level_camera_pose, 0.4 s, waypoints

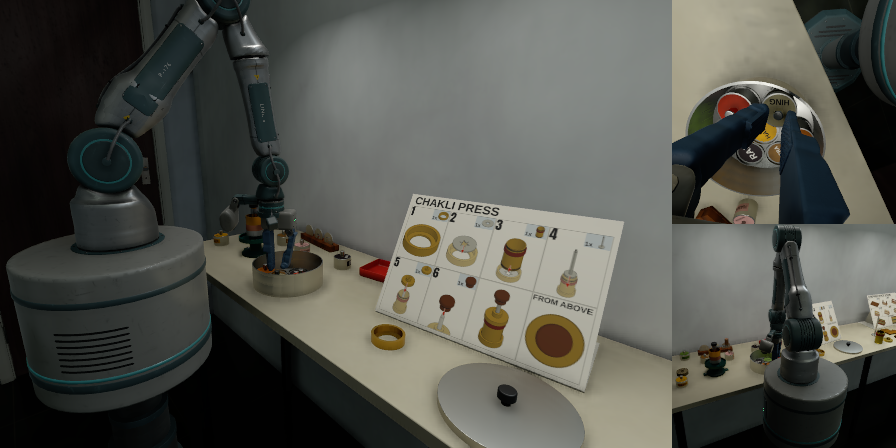R -162 347 908, 0 100 0, -99 0 12, 20. Base. Camera 420, 0 25 97, 100 -1 0
R459587477500600500401500512020 B500500500

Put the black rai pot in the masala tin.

R470578488500600500401500512028
